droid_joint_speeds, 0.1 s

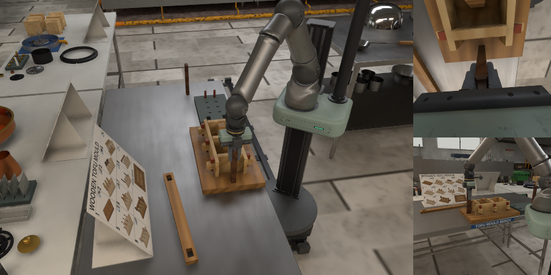R joints 13 32 -1 106 2 42 128, 528 -125 148, 0 1 -100, -59 81 0, 18. Torso joints 582. Base. Camera 1421 211 969, -71 -36 -61, -45 90 -1

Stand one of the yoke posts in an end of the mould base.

[0.00, 0.00, 0.00, 0.00, 0.00, 0.00, 0.00, 0.68, 0.000, 0.000, 0.000, 0.00]
